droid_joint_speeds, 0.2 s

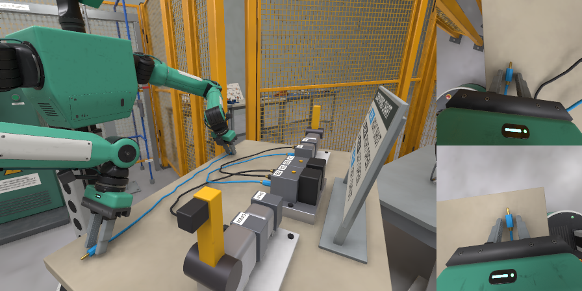R joints 76 45 -108 117 -118 97 168, 453 -286 18, -1 -47 -88, -100 2 0, 30. L joints 52 61 -81 120 -137 98 136, 462 374 18, 12 44 -89, 96 -27 0, 30. Torso joints 675. Camera 884 -474 352, -48 83 -30, 87 49 -5

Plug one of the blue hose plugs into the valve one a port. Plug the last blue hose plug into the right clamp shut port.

[-0.01, -0.01, 0.00, -0.02, -0.01, -0.01, 0.00, 0.73, -0.01, -0.01, -0.01, -0.02, -0.01, -0.02, 0.00, 0.73, 0.000]
